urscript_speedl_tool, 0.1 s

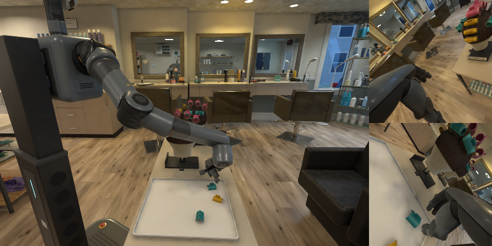R 137 496 721, 22 96 18, -27 -12 96, 32, tips 17 23 124, 26 71 124, 6 71 124, -13 40 66. L -394 235 1266, 0 100 0, -51 0 -86, 96, tips 17 13 122, 29 -106 123, 6 -107 125, -18 -107 121. Base. Camera 568, 0 30 95, 100 1 0

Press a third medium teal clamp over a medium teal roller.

speedl(in_tool([0.049, 0.008, 0.081, -0.03, 0.01, -0.09]), a=5) # right
rq_move(189) # right
set_thumb([0.000, 0.020, 0.000]) # right
set_index([0.000, -0.030, 0.000]) # right
set_middle([0.000, -0.020, 0.000]) # right
set_ring([0.000, 0.000, 0.000]) # right
speedl(in_tool([0.000, 0.000, 0.000, 0.00, 0.00, 0.00]), a=5) # left
rq_move(0) # left
set_thumb([0.000, 0.000, 0.000]) # left
set_index([0.000, 0.000, 0.000]) # left
set_middle([0.000, 0.000, 0.000]) # left
set_ring([0.000, 0.000, 0.000]) # left
set_base([0.000, 0.000, 0.00])
